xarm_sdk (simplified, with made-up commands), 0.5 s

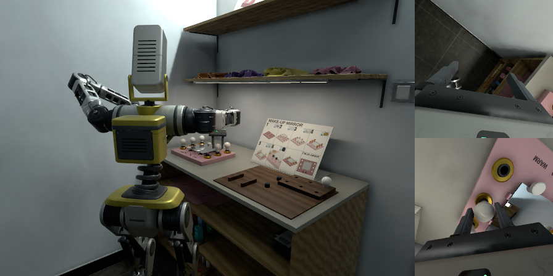R 599 -220 87, 0 0 -100, 2 100 0, 48. L 392 286 169, 12 32 -94, 94 -34 0, 110. Base. Camera -902 -377 493, 96 14 -22, 15 -99 -1
right.set_servo_cartesian([599.5, -219.7, 87.3, -179.9, -0.2, 178.7])
right.set_gripper_position(367)
left.set_servo_cartesian([392.3, 286.0, 168.9, 180.0, -20.0, 70.0])
left.set_gripper_position(850)
base.move(0.0, 0.0, 0.0)

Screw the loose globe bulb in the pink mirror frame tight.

right.set_servo_cartesian([599.4, -219.6, 87.2, -180.0, -0.2, 192.7])
right.set_gripper_position(306)
